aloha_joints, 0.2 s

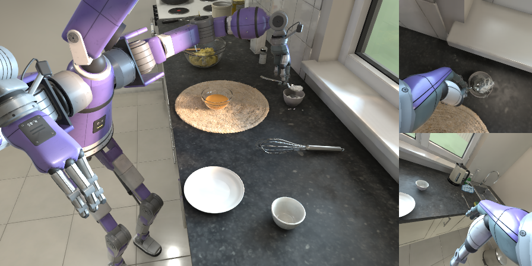R joints 139 72 -61 116 -90 103 -138, 430 -300 279, 0 0 -100, 100 0 0, 96, tips 15 -12 123, 21 106 124, 4 106 125, -13 107 122. L joints 140 85 -101 65 -81 89 -102, 454 568 92, 25 -69 -68, -5 -71 71, 0, tips 20 -64 113, 24 -73 126, 6 -69 126, -10 -40 66. Torso joints 382. Camera 803 -440 654, -47 62 -63, 81 59 -2
[2.451, 1.485, -1.760, 1.138, -1.412, 1.558, -1.783, 0.00, 0.020, -0.064, 0.113, 0.024, -0.073, 0.126, 0.006, -0.069, 0.126, -0.010, -0.040, 0.066, 2.428, 1.265, -1.070, 2.024, -1.566, 1.793, -2.406, 1.00, 0.015, -0.012, 0.123, 0.021, 0.106, 0.124, 0.004, 0.106, 0.125, -0.013, 0.107, 0.122, 0.382]

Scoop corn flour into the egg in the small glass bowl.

[2.468, 1.565, -1.736, 1.270, -1.430, 1.574, -1.725, 0.00, 0.020, -0.070, 0.109, 0.023, -0.065, 0.125, 0.006, -0.067, 0.125, -0.010, -0.040, 0.066, 2.430, 1.267, -1.069, 2.027, -1.564, 1.794, -2.405, 1.00, 0.015, -0.012, 0.123, 0.021, 0.106, 0.124, 0.004, 0.106, 0.125, -0.013, 0.107, 0.122, 0.382]
